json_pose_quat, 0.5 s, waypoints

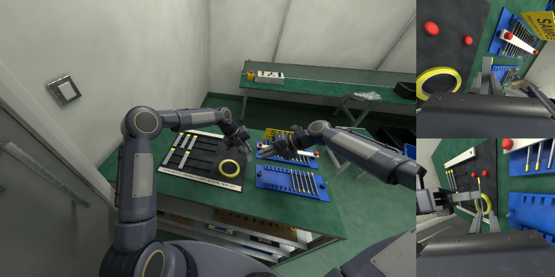R 524 -109 123, 0 70 -72, -1 -72 -70, 15. L 559 -45 88, 0 -61 -79, 24 -77 60, 19. Base. Camera 53 19 636, 69 17 -70, 24 -97 0
{"right": {"position": [0.524, -0.109, 0.123], "rotation": [0.376, -0.927, 0.007, 0.001], "gripper": 0.015}, "left": {"position": [0.559, -0.045, 0.088], "rotation": [0.322, 0.939, 0.113, -0.040], "gripper": 0.019}, "base": [0.000, 0.000, 0.000]}

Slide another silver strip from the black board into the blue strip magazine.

{"right": {"position": [0.524, -0.111, 0.123], "rotation": [0.381, -0.925, 0.000, -0.001]}, "left": {"position": [0.552, -0.067, 0.095], "rotation": [0.375, 0.912, 0.152, -0.064], "gripper": 0.000}}
